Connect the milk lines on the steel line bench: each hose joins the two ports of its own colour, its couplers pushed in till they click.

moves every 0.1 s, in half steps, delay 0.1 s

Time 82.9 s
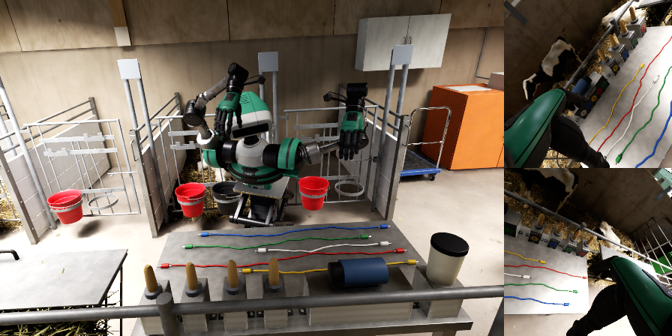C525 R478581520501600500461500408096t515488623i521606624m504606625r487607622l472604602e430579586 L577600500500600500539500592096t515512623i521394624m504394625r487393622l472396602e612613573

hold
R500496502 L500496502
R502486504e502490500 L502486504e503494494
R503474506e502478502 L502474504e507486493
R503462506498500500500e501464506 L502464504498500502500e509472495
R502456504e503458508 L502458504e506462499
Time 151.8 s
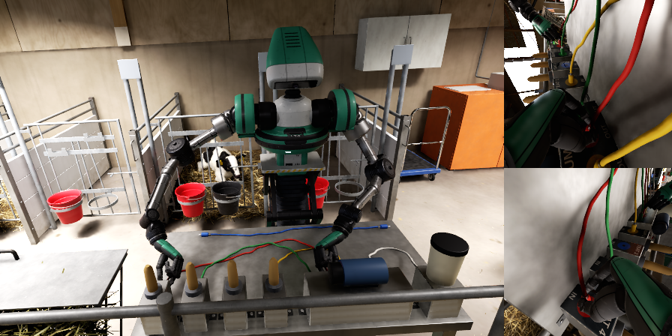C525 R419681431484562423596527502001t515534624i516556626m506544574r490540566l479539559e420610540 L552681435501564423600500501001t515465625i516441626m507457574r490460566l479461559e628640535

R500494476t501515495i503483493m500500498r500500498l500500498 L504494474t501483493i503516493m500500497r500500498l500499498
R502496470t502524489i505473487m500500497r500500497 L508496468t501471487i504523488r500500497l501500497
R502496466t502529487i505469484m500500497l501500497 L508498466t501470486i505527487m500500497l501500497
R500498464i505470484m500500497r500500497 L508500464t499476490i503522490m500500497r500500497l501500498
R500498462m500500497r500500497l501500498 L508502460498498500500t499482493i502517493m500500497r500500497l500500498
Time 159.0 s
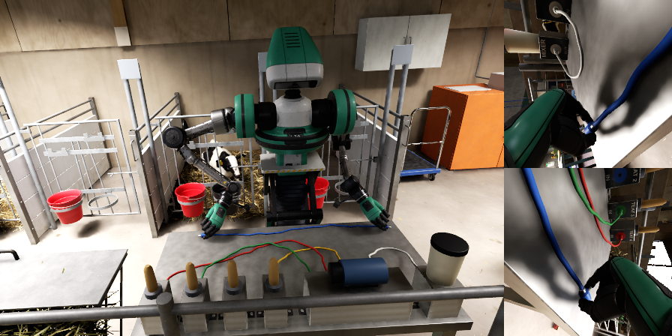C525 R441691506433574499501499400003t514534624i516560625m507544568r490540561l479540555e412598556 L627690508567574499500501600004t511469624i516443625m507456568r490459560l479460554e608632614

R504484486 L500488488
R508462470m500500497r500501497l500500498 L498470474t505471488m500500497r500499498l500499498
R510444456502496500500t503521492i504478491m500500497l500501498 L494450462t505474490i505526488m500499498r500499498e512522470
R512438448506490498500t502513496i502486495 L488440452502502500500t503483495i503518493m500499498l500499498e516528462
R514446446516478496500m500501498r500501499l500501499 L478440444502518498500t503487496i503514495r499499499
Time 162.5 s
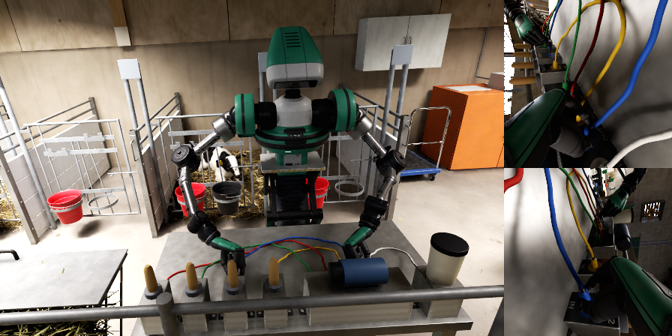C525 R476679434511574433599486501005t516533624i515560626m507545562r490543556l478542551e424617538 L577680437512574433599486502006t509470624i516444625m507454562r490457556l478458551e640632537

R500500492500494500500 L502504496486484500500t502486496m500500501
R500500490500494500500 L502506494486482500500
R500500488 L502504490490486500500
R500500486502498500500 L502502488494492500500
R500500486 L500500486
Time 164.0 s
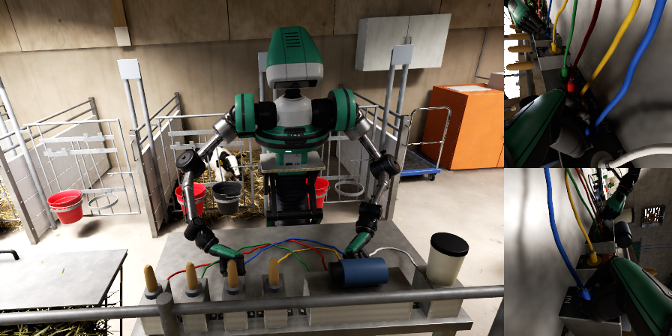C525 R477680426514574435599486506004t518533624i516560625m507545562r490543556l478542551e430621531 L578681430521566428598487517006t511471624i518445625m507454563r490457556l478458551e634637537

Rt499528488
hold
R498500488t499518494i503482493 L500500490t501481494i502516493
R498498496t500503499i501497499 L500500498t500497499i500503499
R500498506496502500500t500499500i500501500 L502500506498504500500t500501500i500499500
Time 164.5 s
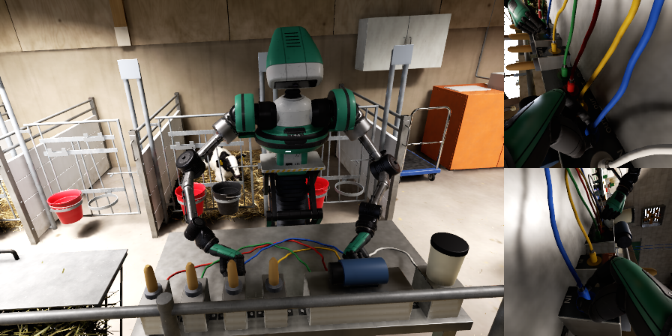C525 R477680427514574435599486506004t518533624i516560625m507545563r490543556l478542551e430621531 L578681430521566428598487517006t509471624i516446625m507454563r490457556l478458551e634637537

R500502516490504500500t500498500i500501500 L504500512498510500500t501501500i501499500
R500506524484506498500t500498500i500501500 L506500522496518498500t501502500i500498500
R500506532480508498500t500498500i500502500 L508498528496522498500t501502500
R500504530482508500500t500496500i500504500m500499503r500498502l500499502e488506540 L510498526496518500500t502503500i499493500m500501503r500502502l500501502
R500502516t499497500m500499504r500499504l500499503e492500520 L506500512498510500500t504500500i499491499m500501504r500501504l500501503
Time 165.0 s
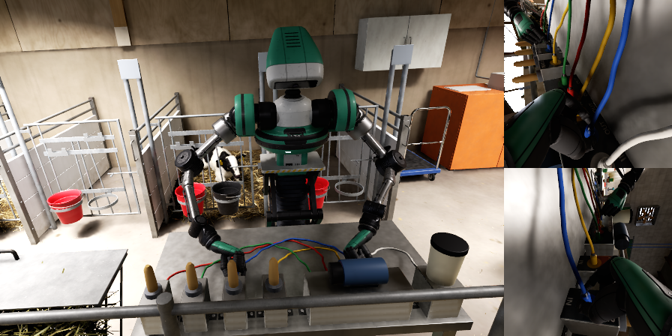C525 R476681431511566425599486502009t517530624i516563626m507545563r490543556l478542551e427622539 L579681434512564424599486504011t510474624i516441625m507454563r490457556l478458551e640633539

Rt498498500m499499508r500498507l501498506e498500504 Lt504499500i499492500m499502507r500502507l501502506
R500502498m499500505 Lt503498500i499496500m499500505r500500505l501500504
Rr500500504l500500503 L500500500m499501506r500500502l500500502
R500500500t499505500i500494499m500500505r500499504l500499503 L500498502t502496500i500502500m500500505r500501504l501501504
R500500500 L500496502t501496500i500503500
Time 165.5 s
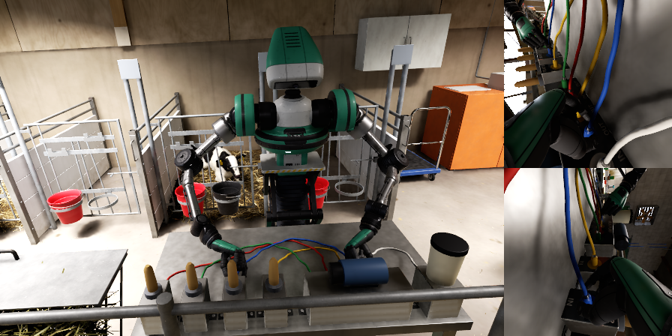C525 R476681432510564424599486502012t516527624i516567626m506543570r490541563l478540557e426622542 L579681435510563423599486501014t514473624i515433625m506457571r490458562l478460556e642631540

R498500498i500494500 L500494500t501496500l501501503
Rt500504500i500496500l501500501 L500496498502500500500t500497500i500503500
R500500498t500504500i500496500 Lt500497500i500503500
Rt500504500i501494500 Li500503500
R500500498t500504500i500499500 L500500498t500497500i500504500
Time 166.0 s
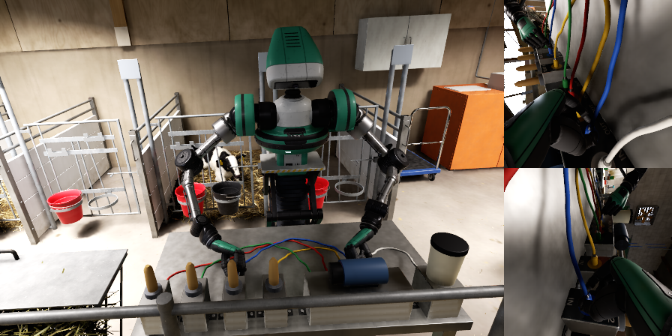C525 R476681432510564424599486502001t515535624i516559626m506543574r490540566l479539560e427622541 L579681435510564424599486501006t515468624i515437625m506456574r490460566l479461560e642631540

R500496492t500504500i500501500 L500498494t500497500i500504500
R500496486t500508497i501490496m500500499r500500499l500500499 L498496486t500497500i500504500
R500496480t501518493i504479492m500500497r500500497l500500498 L498496478t500501500i500501500
R500496472t502527487i506470485l501500497 L500496472t499492497i501508497m500500499r500500499l500500499
R498498468498502500500t500528487m500500497r500500497 L502498468t498481493i503519492m500500497r500500497l500500498
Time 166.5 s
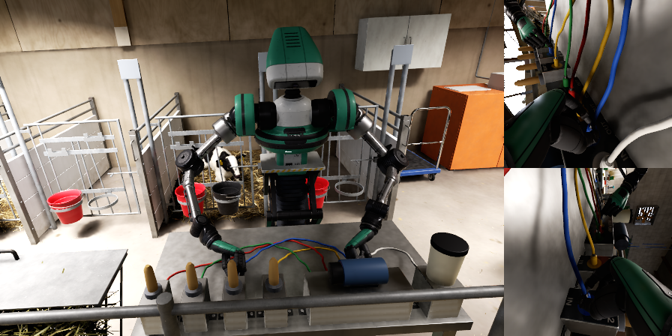C525 R476681431511564424599486502000t519537624i521555625m506543572r490540564l479539558e427623540 L579680433510564424599486501005t518468625i515439626m506456574r490460566l479461560e641631538

R498498466t500527487m500500497r500500497l501501497 L502504474t501473489i505525489l501500497
R494494462m500500497r500500497 L502502478t501472489i505525489m500500497r500500497
R494492460m500500497r500500497l500500498 L504504476t501471488i505526488m500500497r500500497l501499497
Rt500526488m500500497r500500497l500500498 Lm500500497
Lt501472488m500500497r500500497l500500498
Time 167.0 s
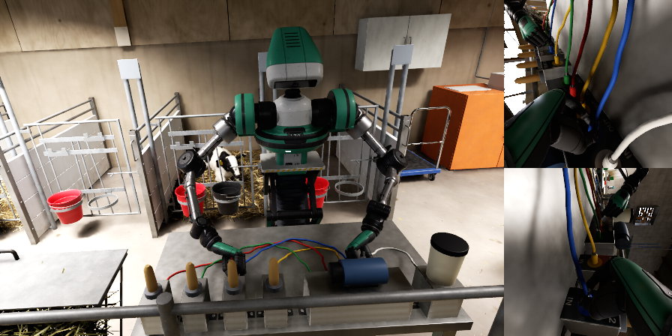C525 R477681429511565425599486502000t520539623i517552623m506543568r490540560l479539555e429624538 L578680431510564424599486501002t518466624i516441625m506456570r490460561l479461556e640631535

Ri504477488m500500497r500501497l500501498 Lm500500497r500499497l500500498
hold
R494496476t499523489i504479489r500501499 L504504484t500483494i503516494r500500499
R498498494t497510495i501491496m500500502r500500502l501500502 L502500496t500497499i501503499m500500501r500501501l500500501
R502500508t495492500i498510501m500500505r500499504l501499506 L500500506t500501500i500499500
Rt495483501i498520502r500499507l500499505 L500504512t500502500i499499500
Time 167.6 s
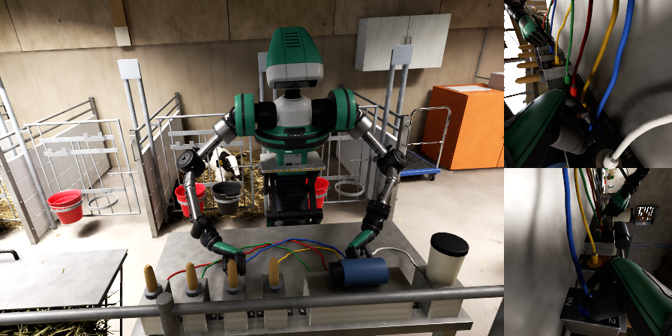C525 R477681430510564424599486502000t519538623i517552623m506543566r490541559l479540553e429624539 L578679431510564424599486501004t518466624i517439625m506456567r490460559l478461554e641631536

R500496504t496481502i498522502m500498505 L500508518t500502500i499499500m500500501r500500501
R500496504t498485501i499514501m500499504r500501503l500500502 L500510522t500502500i499498500
Rt499495500i499504500r500500502 L500506520t500502500i499497500
Ri500499500m500502503r500500502l500500502 Lt500503500i500498500m500500501r500500501l501500501
Rt500502500 Lt499502500i500498500m500500502r500500502l500500502
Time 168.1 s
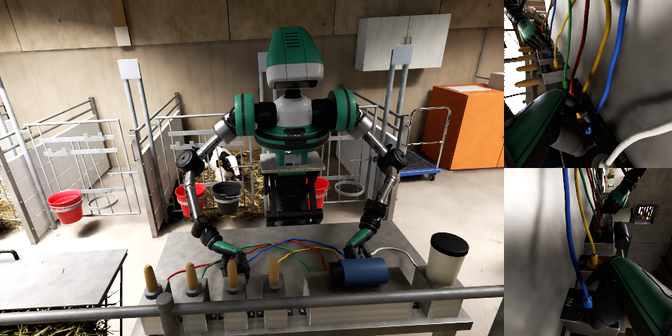C525 R477681431510564423599486501023t515520624i515574625m506542573r490540565l479539559e428623540 L578681436510564424599486501009t518470624i516436625m507456568r490460560l478461554e642631539

Lt498502500i500498500m500501503l500500503
L500500500i499498500m500501504r500500502
L500500500t498496500i500504500m500500504r500500504l501500503
L500500498i500504500
L500498496498500500500i500504500
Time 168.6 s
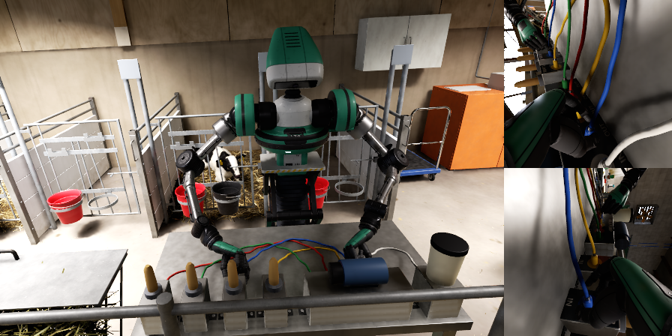C525 R477681431510564424599486501022t515521624i515572625m506544574r490540566l478539560e428623540 L578681435510564424599486501009t515471624i516436625m507457573r490460564l479461558e642631540

Lt500496500i500504500
Lt500496500i500504500
Li501504500
L500500498t500501500i501505500
L502498492t500494498i501506498m500500499
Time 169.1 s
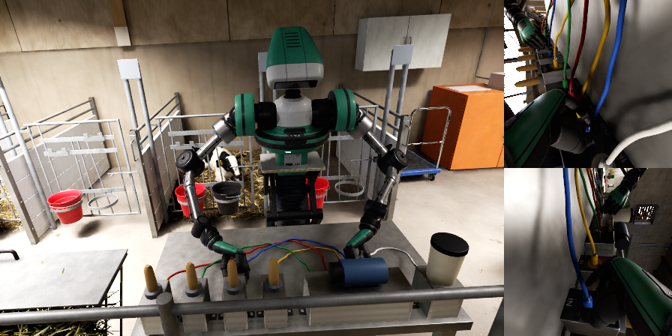C525 R477681431510564424599486501022t515521624i515572625m506544575r490540566l478539560e428623540 L578681435510563423599486501003t515466625i516441626m507456574r490460566l479461559e642631539

L502496488t501487495i502512495m500500497r500500497l500500497
L502494482t501482494i502514494
L502492478t501481493i503517493m500500497r500500497
L504492472t500479492i503520491m500500497r500500497l501499498
L504494468t500476491i503522490m500500497r500500497l501499498
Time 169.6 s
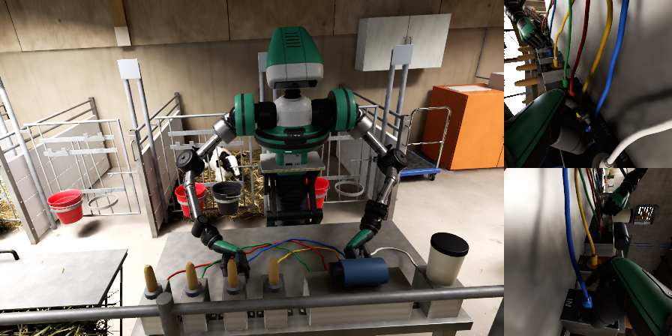C525 R477681431510564423599486501022t515521624i515572625m506544575r490540566l478539560e428623541 L578681434510564424599486501001t518465624i518443625m507456571r490460563l479461556e641631538

L504496468t500474489i502525488m500500497l501499498
L504498472498500500500t500473488i502526487m500500497r500500497l500500498
Lm500500497l500500498
Lm500500497r500499497l500500498
hold
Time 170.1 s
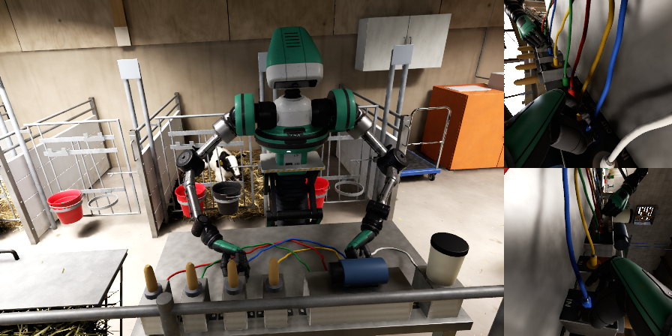C525 R477681431510563423599486501022t515521624i515572625m506544575r490540566l478539560e428623541 L579680433510565424599486500000t518465624i518443625m507456565r491460558l479460553e641631536

Li503526487m500499498l500499498
Rt500495500i500505500e496494498 L502498478t500483494i501516493m500500499l500500499e492506498
R500500498t500489500i500511500 L500498494t500497499i500503499m500500501r500500501l500500501
R500496502t500488500i500512500 L500496506t500501500i500499500
R500492506 L498494510t500501500i500499500
R498482516500500498500 L498484514t500502500i500498500
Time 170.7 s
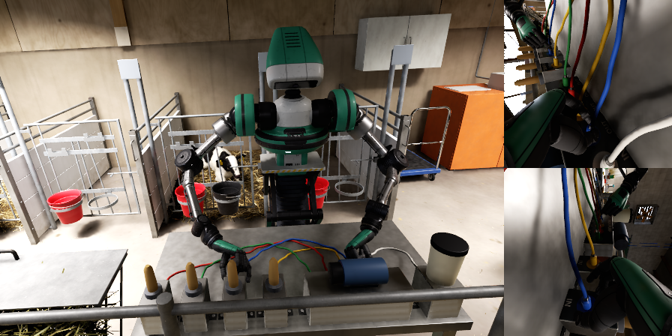C525 R477680431510564424599486501037t515511624i515583625m506544575r490540566l478539560e427622541 L578680433510564424599486501002t518466624i518442625m507456565r491459558l479459553e641631538

R496466528500502492500 L498470524t500502500i500497500
R492456540500504482500 L498460538t499508500i500492500m500501503r500500502l500500502
R492454550500508468500 L500450554t498513500i499486500m500501505r500500504l501502503
R490454562500508466500e494510582 L506448568t498517501i498482501m500500506r500501503l501502503
R486454580e487488592 L510452574t498518501i498481501m500500505l500502503
